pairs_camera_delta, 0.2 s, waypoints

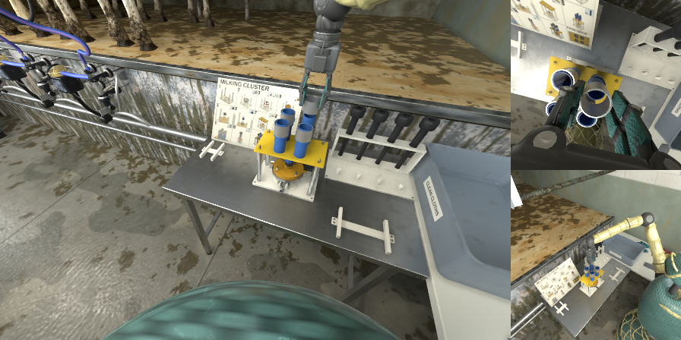R 176 -217 595, 1 70 72, 94 25 -25, 47. Camera 623, 0 -70 -71

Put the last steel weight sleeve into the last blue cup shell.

position x=+1 y=+2 z=+1 grip=-8
